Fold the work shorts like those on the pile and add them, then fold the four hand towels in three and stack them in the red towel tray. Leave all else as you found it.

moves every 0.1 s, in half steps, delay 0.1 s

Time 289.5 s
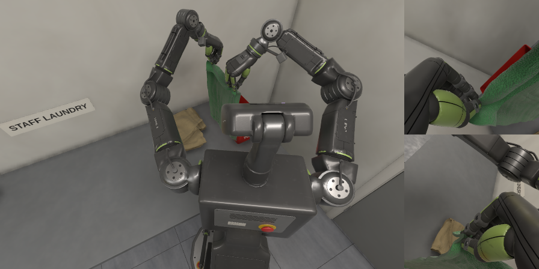C550 R522621401494599512408500460000t515540625i522552626m503550626r487547622l473548609e599605369 L500621446494599513407499464000t518454622i517440627m503449624r487452622l473450609e443618381

B439526531
B442525529
B445523527
B451521525
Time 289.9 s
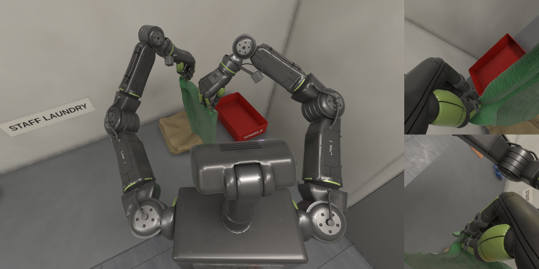C550 R501621378493599512412500453000t515540625i522552626m503550626r487547622l473548609e584605355 L476621421493599512410499456000t518454622i517440627m503449624r487452622l473450609e428618356

B458518522
B466515518
B474511513
B482508509
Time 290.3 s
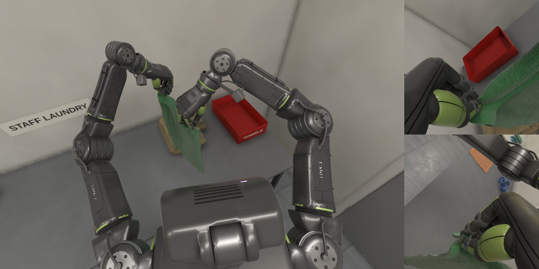C550 R485621356492599512416500446000t515540625i522552626m503550626r487547622l473548609e569605339 L457621397492599512413499450000t518454622i517440627m503449624r487452622l473450609e413618328

R504498501 B491504505
hold
hold
hold
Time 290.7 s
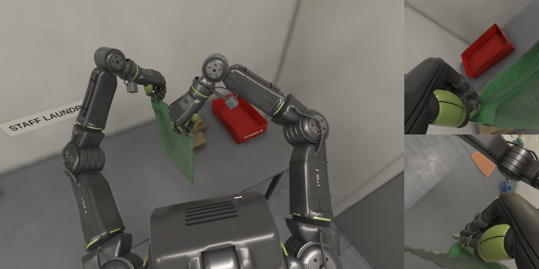C550 R483621353492599511416500445000t515540625i522552626m503550626r487547622l473548609e567605337 L454622394492599512414499449000t518454622i517440627m503449624r487452622l473450609e412618325

hold
L500494490
hold
hold
